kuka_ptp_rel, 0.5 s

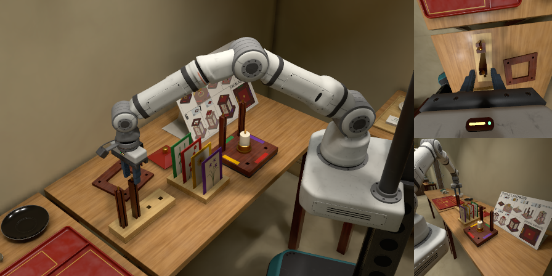R joints -26 52 67 0 61 141, 671 302 205, 0 0 -100, 91 -42 0, 36. Torso joints 590. Base. Camera 151 1284 1193, 22 -76 -61, -96 -28 0

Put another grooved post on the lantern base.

PTP_REL {A1 0.01, A2 2.84, A3 0.75, A4 0.00, A5 -3.59, A6 -0.02}
